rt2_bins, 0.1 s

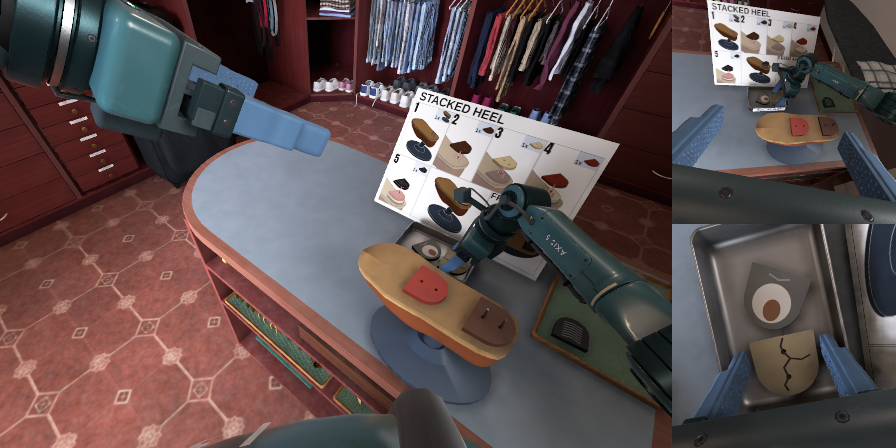R 624 -127 23, 15 33 -93, 91 -41 0, 67. L 350 128 455, 62 -56 -56, -66 -75 1, 110. Base. Camera 110 18 571, 71 16 -69, 22 -97 0

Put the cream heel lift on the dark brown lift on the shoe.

0 128 128 139 128 128 127 99 128 128 128 128 128 128 0 128 128 128
